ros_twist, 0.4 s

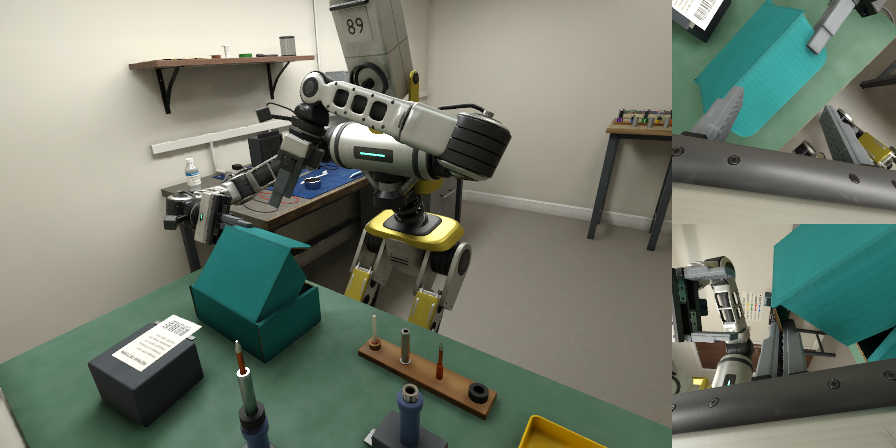R 442 -100 163, -18 98 -7, 40 1 -92, 2. L 406 -10 241, 35 -28 -89, -82 -55 -14, 81. Base. Camera 852 534 467, -68 -62 -39, -65 76 -6

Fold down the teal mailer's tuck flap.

right_twist: {linear: {x: 0.021, y: -0.002, z: -0.028}, angular: {x: 0.01, y: -0.92, z: 0.00}}
right_gripper: {position: 0.000}
left_twist: {linear: {x: 0.121, y: -0.010, z: -0.075}, angular: {x: 0.37, y: 0.37, z: -0.92}}
left_gripper: {position: 0.081}
cmd_vel: {linear: {x: 0.000, y: 0.000}, angular: {z: 0.000}}
